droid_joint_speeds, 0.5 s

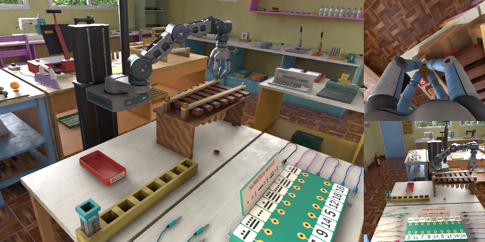R joints -6 -59 44 46 71 90 72, 477 388 257, 0 0 -100, 21 -98 0, 21, tips 0 -19 158, 20 0 157, 0 21 157, -20 0 157. Torso joints 566. Base. Camera 1200 -846 642, -56 71 -44, 77 63 5

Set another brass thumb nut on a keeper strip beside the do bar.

[0.06, -0.06, 0.01, -0.02, -0.09, 0.01, 1.10, 0.96, 0.000, 0.000, 0.000, 0.000, 0.000, 0.000, 0.000, 0.000, 0.000, 0.000, 0.000, 0.000, 0.001, 0.000, 0.000, 0.000]
